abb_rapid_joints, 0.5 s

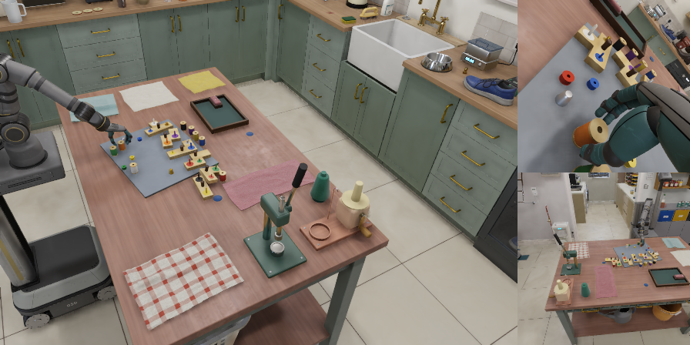R joints 7 1 -24 128 46 24 -67, 424 -143 45, 0 0 -100, 100 -3 0, 37, tips 12 15 105, 20 64 105, 5 64 105. Torso joints 522. Base. Camera 243 -1625 1084, 39 65 -65, 88 -48 4
MoveAbsJ [6.9,1.0,-23.7,128.5,46.4,24.0,-67.1], vmax, fine, tool0;
g_MoveTo 36.7;
Set_thumb [12.3,14.9,104.6];
Set_index [20.2,64.2,105.4];
Set_middle [5.2,64.2,105.5];
Set_torso [521.7];
Set_base [0.0,0.0,0.0];

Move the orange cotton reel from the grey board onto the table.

MoveAbsJ [7.0,1.4,-23.7,128.6,47.5,23.7,-68.1], vmax, fine, tool0;
g_MoveTo 23.0;
Set_thumb [12.4,22.6,104.6];
Set_index [20.3,56.8,105.4];
Set_middle [5.2,56.9,105.5];
Set_base [-0.1,0.0,0.0];
